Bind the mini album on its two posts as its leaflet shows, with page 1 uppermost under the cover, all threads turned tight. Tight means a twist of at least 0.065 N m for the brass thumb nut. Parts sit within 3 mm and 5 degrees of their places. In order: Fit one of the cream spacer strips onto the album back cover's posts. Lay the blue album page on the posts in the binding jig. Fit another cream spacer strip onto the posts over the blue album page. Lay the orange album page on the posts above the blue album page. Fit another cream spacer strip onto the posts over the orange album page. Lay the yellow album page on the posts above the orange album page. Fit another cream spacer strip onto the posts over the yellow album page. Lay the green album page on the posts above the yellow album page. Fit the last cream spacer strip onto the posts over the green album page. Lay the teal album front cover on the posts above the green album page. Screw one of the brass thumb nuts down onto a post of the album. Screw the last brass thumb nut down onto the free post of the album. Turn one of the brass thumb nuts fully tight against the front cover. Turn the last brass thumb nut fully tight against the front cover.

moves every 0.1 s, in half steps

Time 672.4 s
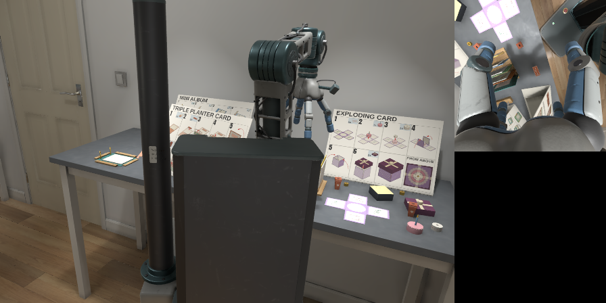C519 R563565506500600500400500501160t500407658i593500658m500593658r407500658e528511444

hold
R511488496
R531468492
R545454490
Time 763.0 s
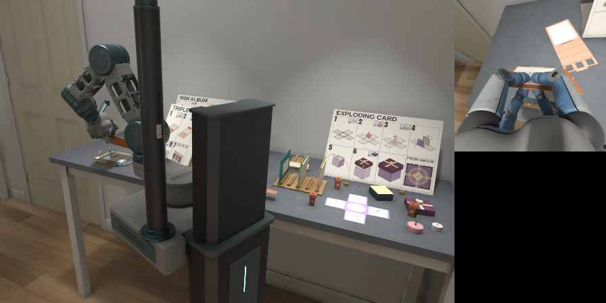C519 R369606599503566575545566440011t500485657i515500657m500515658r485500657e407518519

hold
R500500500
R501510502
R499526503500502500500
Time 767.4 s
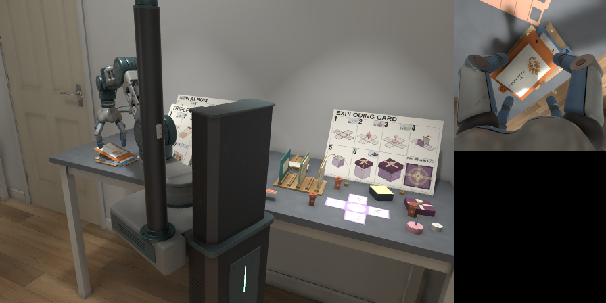C519 R371614603500600500459500409121t500430659i572500658m500570659r427500658e413529549

Rt500476500i549500485m500524500r451500485
Rt500482498i543500482m500520498r458500482
Rt500489498i526500484m500512498r474500484
Ri512500491
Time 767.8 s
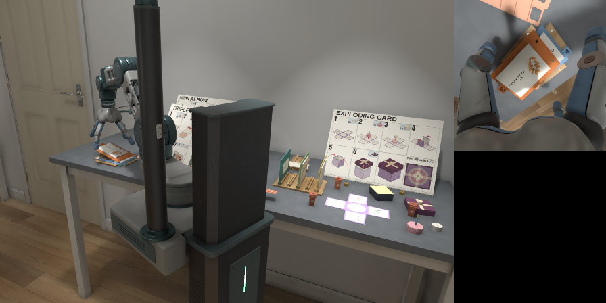C519 R370614603500600500459500409160t500408658i619500642m500592658r382500642e413529549

Ri505500496r494500496
hold
R500508504503500505500t500512500m500488500
R500524513507502514500
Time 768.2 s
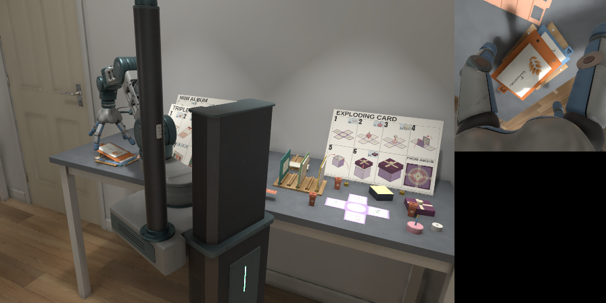C519 R370616604497600501459500409155t500413658i624500638m500588658r376500638e414529549

R502536517508504521500t500511500m500489500
R502540513508504521500t500510499m500489499
R501536506506504517500t500501500m500497500
R501530502t500503500i497500502m500495501r503500503
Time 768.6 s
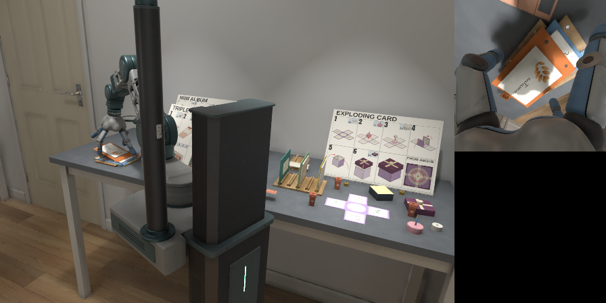C519 R370623606485599506457499410135t500423658i624500638m500577657r376500638e418528550

R501524502i500500499m500499500r501500500
R498518501t500505500i498500502m500494500r501500501
R500512500i502500499m500497500r499500499
Rt500511500m500489500
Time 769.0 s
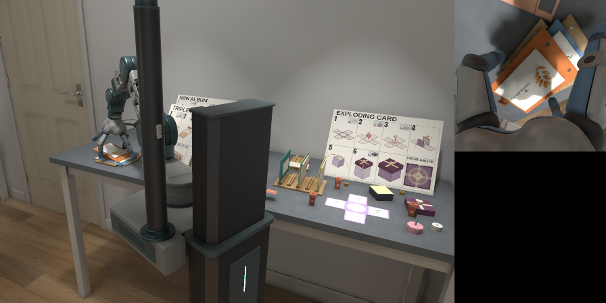C519 R370627607484599507456499410127t500427658i623500639m500573658r377500639e418529551

Rt500511500m500489500
Rt500511500m500489500r499500499
Rt500501500m500499500
Rt500503500i498500502m500496500r502500501
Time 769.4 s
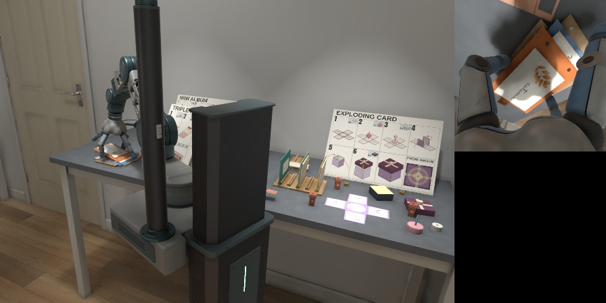C519 R370627607484599507456499410109t500436658i624500638m500564658r376500638e418529551

Ri496500504r504500503
R500496500i495500504r506500505
R500494500t500503500i496500504m500495500r506500505
R500490500i496500503r505500504
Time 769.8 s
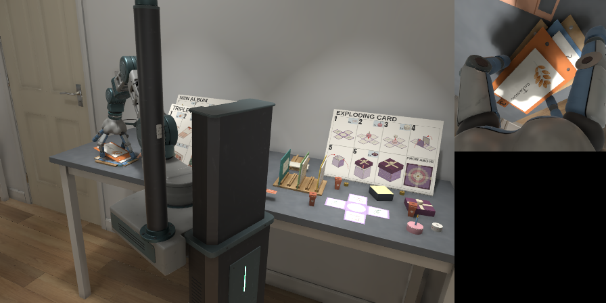C519 R370626607484599507456499410107t500437658i619500643m500563658r383500644e418529551

R499484498500502500500i495500504r506500504
R500476500500504500500r505500504
R502474499498516501500i496500503
R504478498494534501500
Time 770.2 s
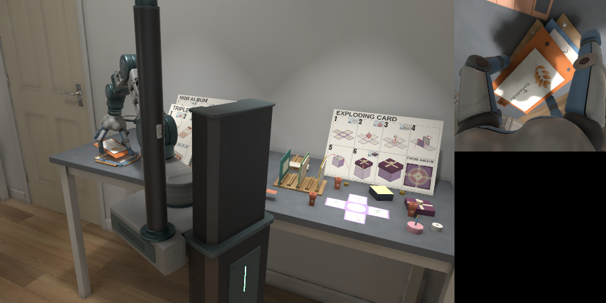C519 R370622607484599507448498414107t500437658i614500646m500563658r388500648e419527549

R506486495489556501500
R509490496487580500500
R511492495485596501500
R511496495485604501500i498500501
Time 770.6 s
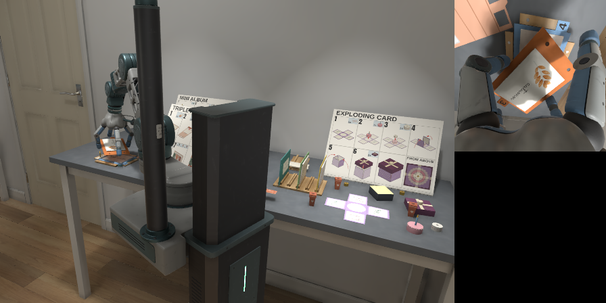C519 R372620605488599506409491460107t500437658i613500647m500563658r388500648e418526547

R513500494484608499500
R513500494484608499500
R513500494487608500500
R513500494488608499500
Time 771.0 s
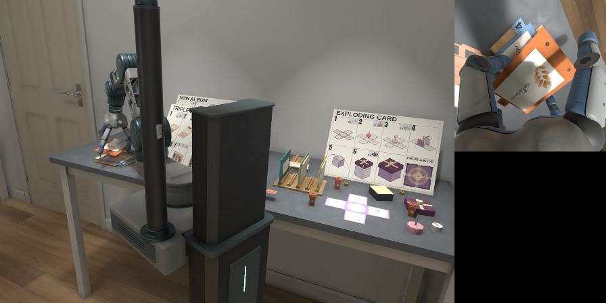C519 R375620604491600503408491538107t500437658i611500648m500563658r388500648e416526546

R513500494489608496500
R513500494491610495500
R513500494492610497500
R513502494494608496500
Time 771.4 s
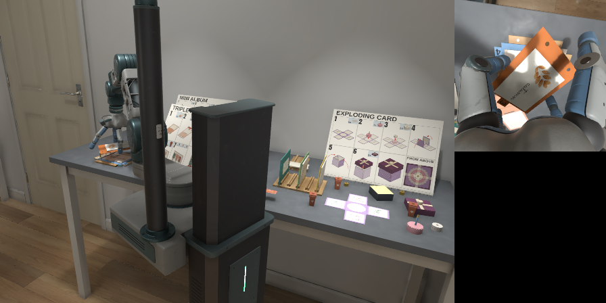C519 R378620603496600502455496589107t500437658i611500648m500563658r388500648e415526544

R513506494494608496500
R513508494496610495500
R511506495496590497500
R506504495498558496500
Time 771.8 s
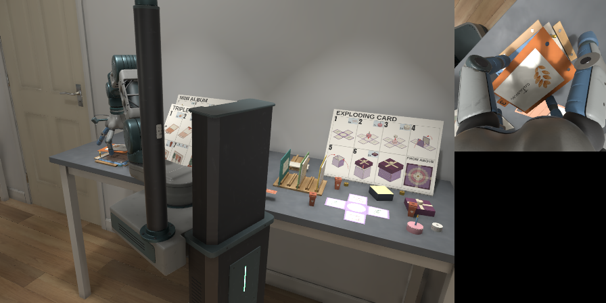C519 R380621601499600500528500596107t500437658i611500648m500563658r388500648e413527543

R504502498499528498500
hold
R500500500500502500500
hold
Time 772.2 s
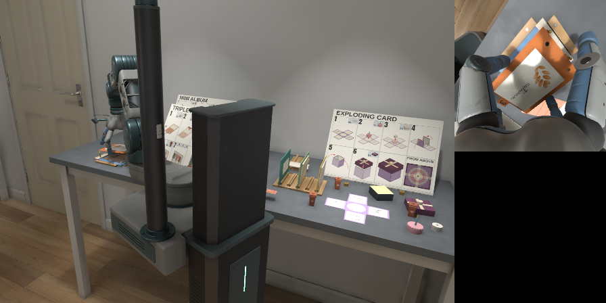C519 R381621601500600500541500591107t500437658i611500648m500563658r388500648e412528543

hold
R490498498
R481498498
R477500498
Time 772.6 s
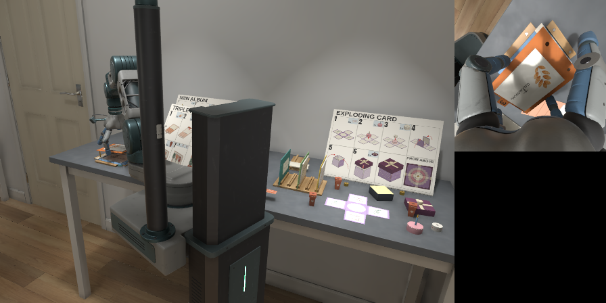C519 R378621601500600500541500591107t500437658i611500648m500563658r388500648e411528543

R481502498
R491504500
R496506502
R500508500
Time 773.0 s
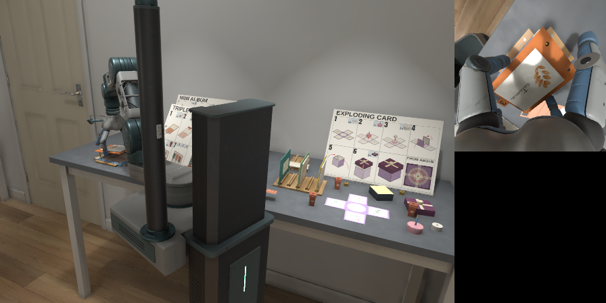C519 R376622601500600500541500591107t500437658i611500648m500563658r388500648e410529544

R500508500
R500510500
R500512500
R500514500
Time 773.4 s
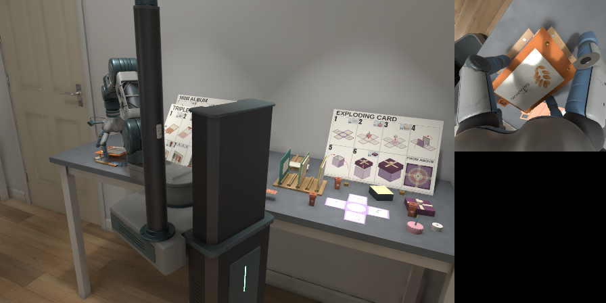C519 R376625601500600500541500591107t500437658i611500648m500563658r388500648e410530544

R500516500
R500518500
R502518499
R502518499
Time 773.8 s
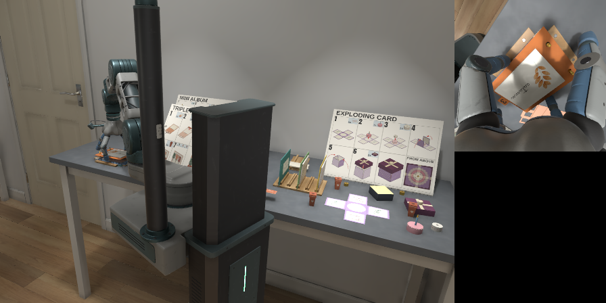C519 R376628601500600500541500591107t500437658i611500648m500563658r388500648e409531545

R500516500
R500510500
hold
hold
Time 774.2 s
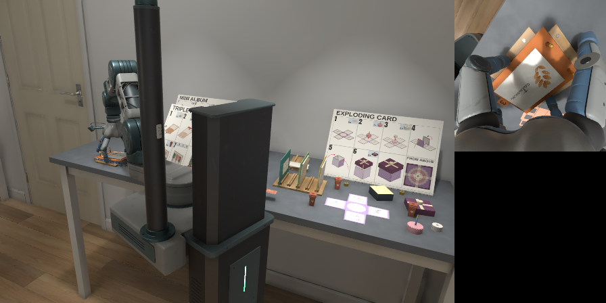C519 R376630601500600500541500591107t500437658i611500648m500563658r388500648e409532546

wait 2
Rt500502500m500498500
Rt500499500m500499500
Rt500498500m500502500
Rt500496500m500504500
Rt500489500i504500498m500511500r497500497
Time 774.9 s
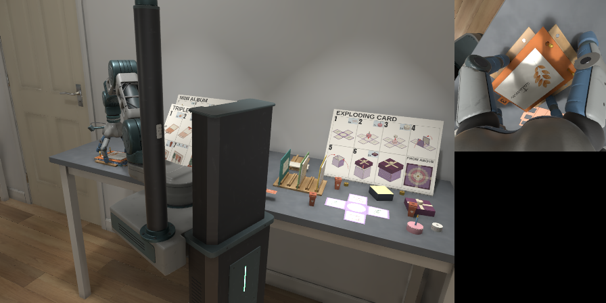C519 R376630601500600500541500591109t500436658i611500648m500564658r388500648e409532546

Rt500489500i508500494m500511500r492500494
Ri509500493r491500493
Ri507500494r492500493
R500494500i505500495r495500496
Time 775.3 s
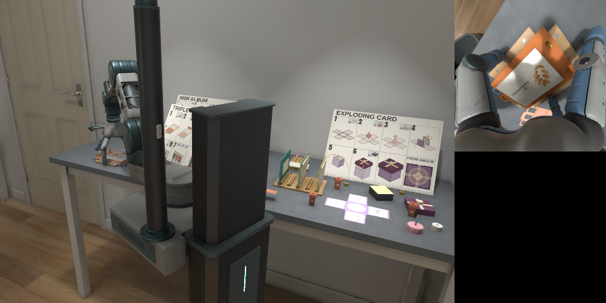C519 R376630601500600500541500591131t500424658i620500642m500575658r380500641e409532546

R500486500r497500497
R501470502t500501500i502500498m500499500
R501452502t500503500i499500501m500496500r503500502
R502424499500504500500t500501500i501500499m500499500r500500499
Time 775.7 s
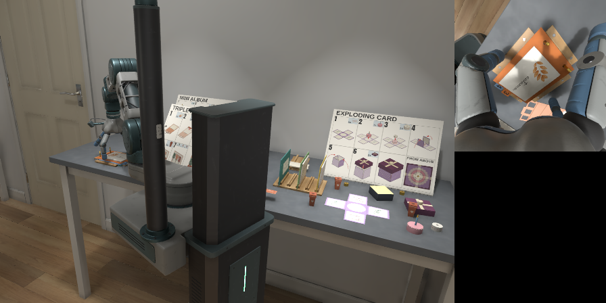C519 R376624601500600500541500591130t500425658i623500639m500574658r377500639e410530544

R505398497500508500500t500503500i498500502m500496500r502500502
R513380498500512500500t500501500i501500499m500499500r498500498
R521374499500514500500t500503500i499500501m500496500r502500502
R535376499500516500500t500501500i501500499m500498500r499500499
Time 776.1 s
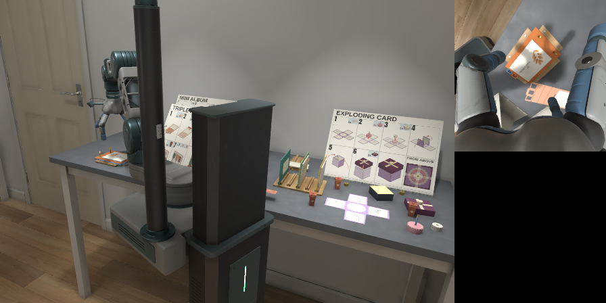C519 R379600601500600501548499588125t500428658i623500640m500572658r377500639e414523538

R547380497501516502500t500503500i499500501m500496500r502500502
R564388496501518502500t500499500i502500498m500502500r498500498
R580398495503520501500r498500498
R580420495503518501500
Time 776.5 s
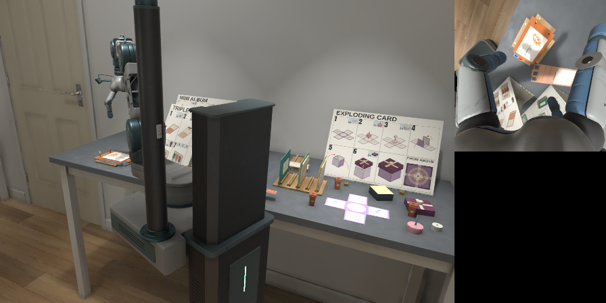C519 R391576600498600503559499581124t500428658i624500639m500571658r377500639e423517532

R569446496500514500500e546482489
R559466498500512500500e556484502
R555474500500510500500e571484510
R563472497501512502500e590486512
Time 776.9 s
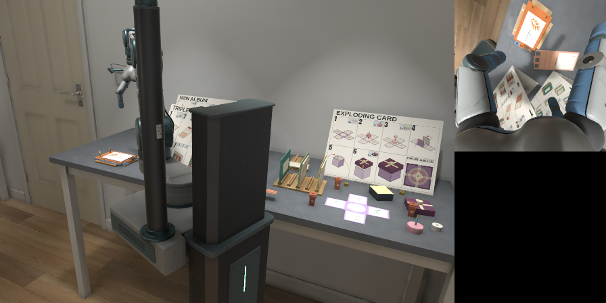C519 R405567599498600504566498575125t500428658i624500638m500572658r376500638e435513531

R590472492501516502500e612486502
R616476491502520504500e620488487
R630482489502524504500e616490478
R629488491502524504500e608494479
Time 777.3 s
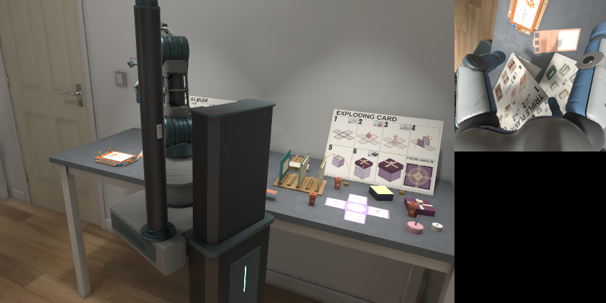C519 R424562597497600506574498567126t500428658i624500638m500572658r376500638e458510528

R630494493499524503500e608498484
R632498492499526503500e608500490
R632500492500526504500e603504493
R630502493500526504500e587508492
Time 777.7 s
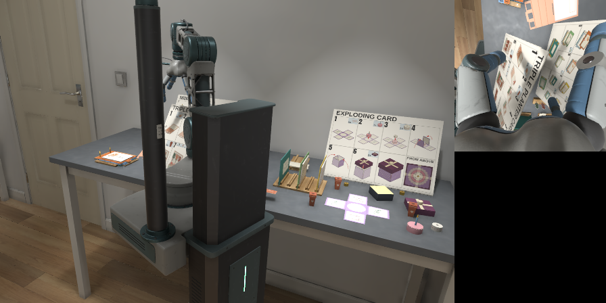C519 R454560596496600508587499550126t500428658i624500638m500572658r376500638e480510525

R634502489499526503500e574508484
R638502491499528503500
R631498499498526501500
R628498503498526501500
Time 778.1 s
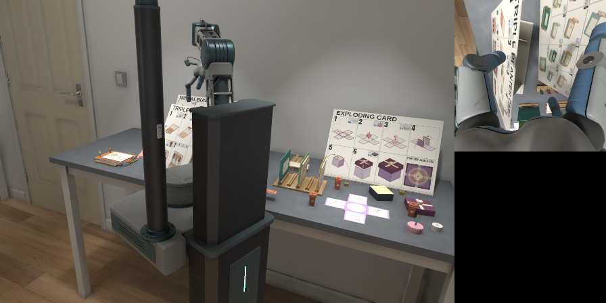C519 R482560594496600508595502532126t500428658i624500638m500572658r376500638e494512522

R631498504498526501500
R633500505497526499500
R631500506496526500500
R627502506496524500500
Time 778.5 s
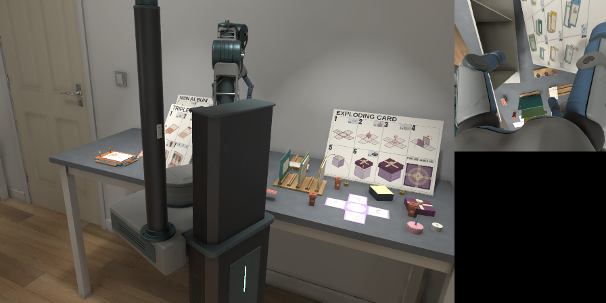C519 R510559594496600507599503514126t500428658i624500638m500572658r376500638e501513523

R631504504496524497500
R631508504496524497500
R627514506496524497500
R628520507496522497500e560530538
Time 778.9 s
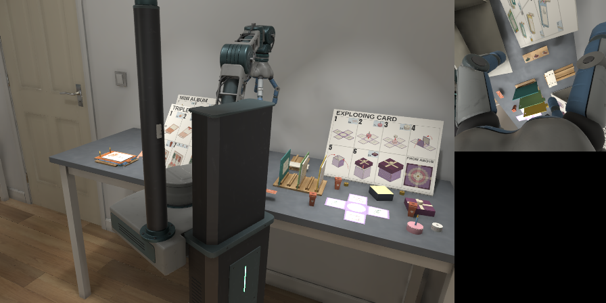C519 R537561595497600504600503496126t500428658i624500638m500572658r376500638e510516530

R627528506496522497500e567538539
R624540505496522497500e567544539
R616554506499520498500e563548534
R605570507499518498500e559552530
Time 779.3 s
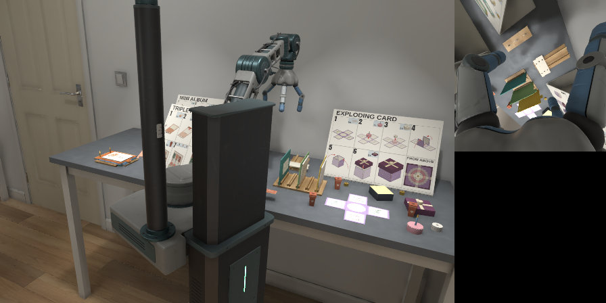C519 R561567595498600501598502482126t500428658i624500638m500572658r376500638e525526539

R593586504498516496500e552548520
R576600506498516496500e541540511
R554608505499514498500
R538608504501512497500
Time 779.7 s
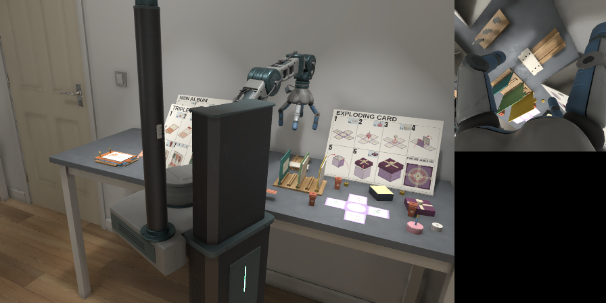C519 R580586596499600500595501470126t500428658i624500638m500572658r376500638e535535542

R517590503502510499500
R503562501502506499500
R496530502
Re533580480
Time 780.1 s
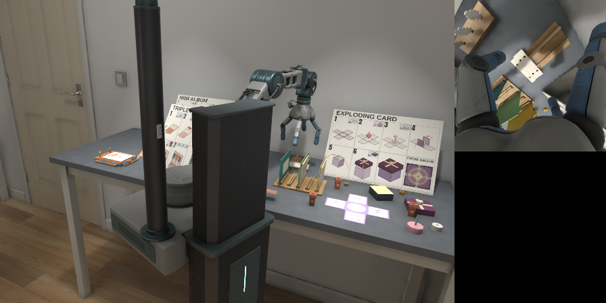C519 R583603596500600500593500464126t500428658i624500638m500572658r376500638e536536541

R500500500
Re533582482
hold
hold
R503506501
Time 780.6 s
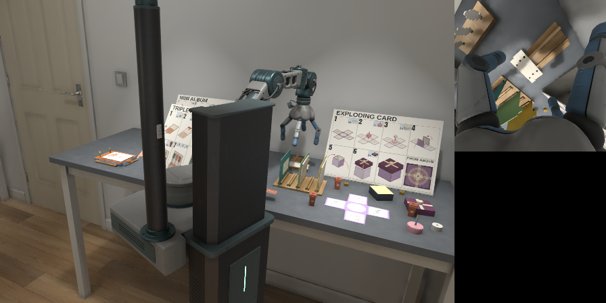C519 R583603596500600500594500465126t500428658i624500638m500572658r376500638e536536541

R504514500
R504524500
R502534499
R500546500
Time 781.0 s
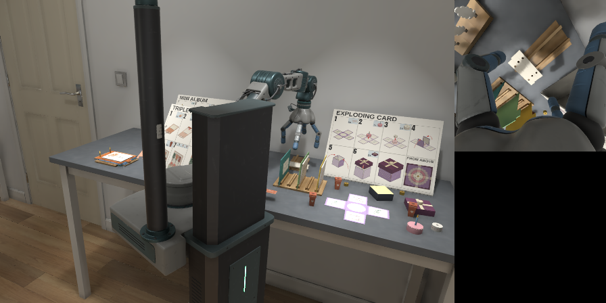C519 R584608596500600500594500465126t500428658i624500638m500572658r376500638e537537541

R498554501
R500560500
R500560500
R500554500
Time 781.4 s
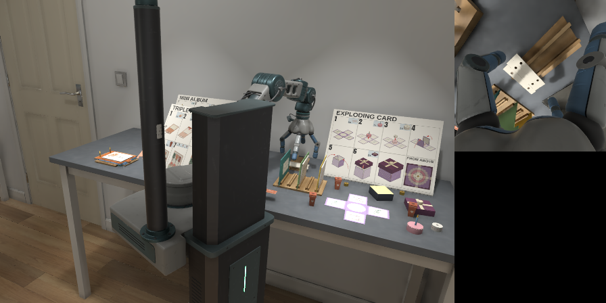C519 R584621596500600500594500465126t500428658i624500638m500572658r376500638e538540543

R497548499
R498538501
R500530500
R500520500
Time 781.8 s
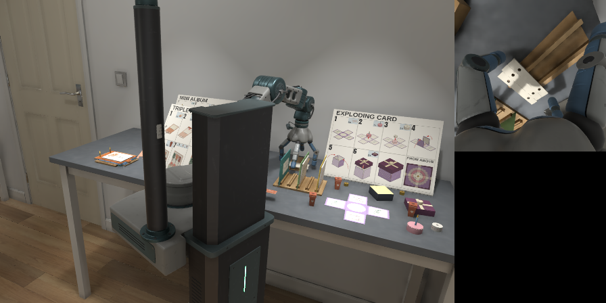C519 R584629596500600500594500465126t500428658i624500638m500572658r376500638e539542544

R500512500
hold
hold
hold
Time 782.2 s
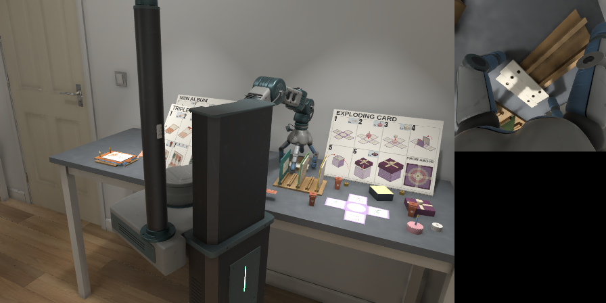C519 R584631596500600500594500465126t500428658i624500638m500572658r376500638e539543544

Rt500511500m500490500
hold
Rt500511500m500490500
Rt500504500m500496500
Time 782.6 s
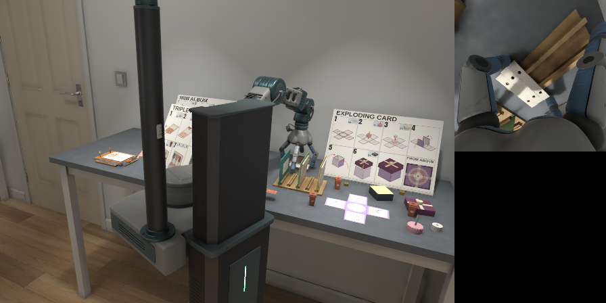C519 R584631596500600500594500465107t500438658i624500638m500564658r376500638e539543544

Rt500501500i499500501m500498500
Ri498500502r502500501
Ri497500503r502500502
Rr504500503
Rr504500504
hold
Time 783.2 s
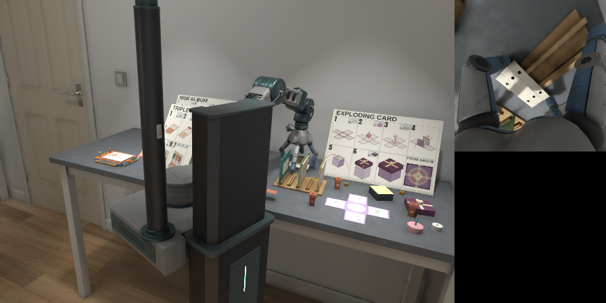C519 R584631596500600500594500465108t500438658i621500641m500564658r380500642e539543544

hold
R500472500i499500501r501500500
R500440500r498500499e497484488
R500406500e493478486
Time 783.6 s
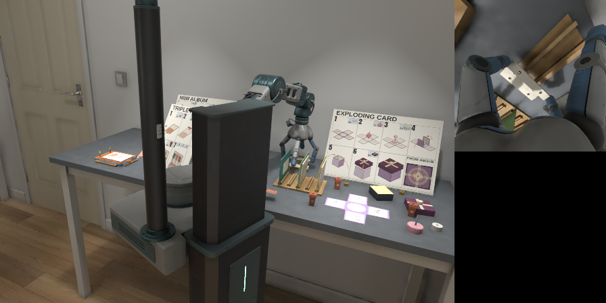C519 R584625596500600500594500465108t500438658i621500641m500564658r381500643e539541543

R499384498500498500500e489474487
R497372499500496500500
R494374501498494501500
R491396500498494501500
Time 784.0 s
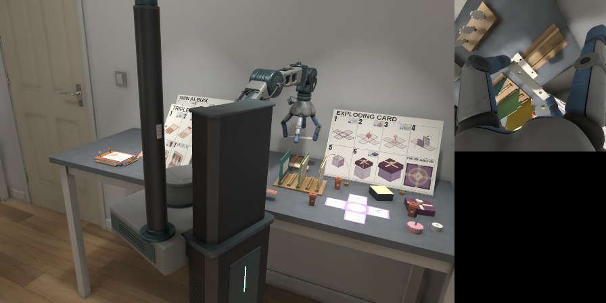C519 R583596596500600500595500468108t500438658i620500641m500564658r380500642e536536541

R483422502500494500500e494498505
R479434501501494502500e489500505
R473432500501492502500
R451420504501488502500
